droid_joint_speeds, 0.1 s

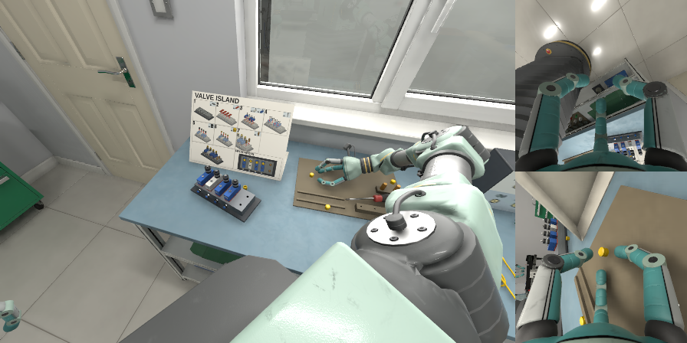R joints 44 81 -105 54 4 78 -156, 377 -597 806, 69 56 -45, -38 -25 -89, 38, tips 0 -22 147, 26 16 147, -24 14 147. L joints 87 62 -83 125 -128 117 55, 391 289 960, -1 1 -100, 86 51 0, 41, tips 0 28 146, 25 -14 147, -25 -15 147. Torso joints 357. Base. Head -38 46. Camera 88 -51 1393, 55 -43 -72, -61 -79 0

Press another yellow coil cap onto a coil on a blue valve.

[0.44, 0.29, 0.08, 0.53, -0.74, -0.83, 1.12, 0.77, 0.000, 0.000, 0.000, -0.037, -0.029, 0.000, 0.000, 0.000, 0.000, 0.00, 0.00, 0.00, 0.00, 0.00, 0.00, 0.00, 0.71, 0.000, 0.000, 0.000, 0.000, 0.000, 0.000, 0.000, 0.000, 0.000, 0.000, 0.000, 0.000, 0.00, 0.00, 0.00]
